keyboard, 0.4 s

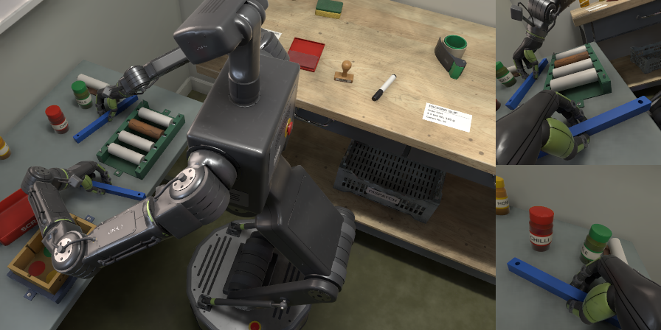R -480 1129 1012, -24 94 -26, -80 -4 60, 14, tips 16 31 125, 25 60 126, 6 59 125, -11 43 56, -22 42 51. L -436 1129 724, 36 93 -2, -25 7 -97, 14, tips 16 -32 124, 25 -60 126, 6 -60 125, -10 -43 56, -22 -42 51. Base. Camera 1147, 0 81 58, 100 0 0

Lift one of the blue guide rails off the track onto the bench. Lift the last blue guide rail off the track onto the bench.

R> r2 z23 thumb -2 -12 -1 index 0 13 0 middle 0 16 0 ring 1 -4 4 little 0 -2 2 L> r2 z27 thumb 1 16 0 index -1 -16 0 middle 0 -16 0 ring 1 4 4 little 1 3 3
